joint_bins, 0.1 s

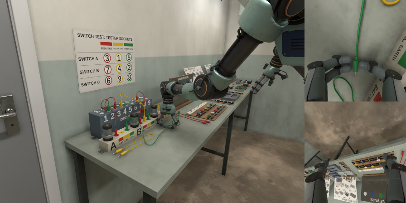R joints -3 11 138 1 -110 -92, 428 -293 223, 42 -15 -89, -6 98 -19, 126, tips 0 -75 146, 12 74 147, -12 74 147. L joints 32 1 52 1 -85 -136, 579 242 1, 0 0 -100, 71 70 0, 14, tips 0 16 130, 12 -15 130, -12 -15 131. Torso joints 822. Base. Camera -226 696 420, 88 -39 -28, -40 -91 1

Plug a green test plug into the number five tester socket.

128 128 128 128 128 128 255 128 128 128 128 128 128 128 128 128 128 128 128 128 128 128 28 128 128 128 128 128 128 128 128 128 128 128 128 128
